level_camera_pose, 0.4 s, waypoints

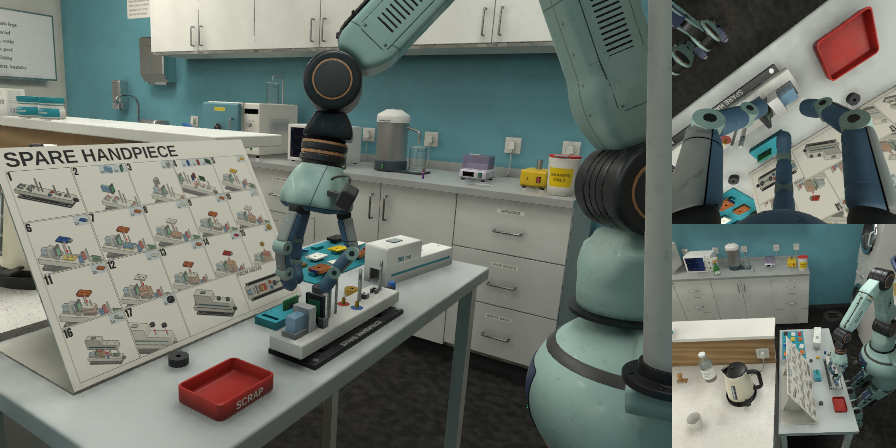R -31 220 661, -11 98 -14, -99 -9 12, 39, tips 0 -28 147, 24 14 147, -24 14 147. Base. Camera 327, 1 22 98, 100 -4 0
R492555415489598486401491512039t500500500i500500500m500500500 B500500500

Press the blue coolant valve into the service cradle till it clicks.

R503552433493599491407497537024t500509499i491494498m509495498
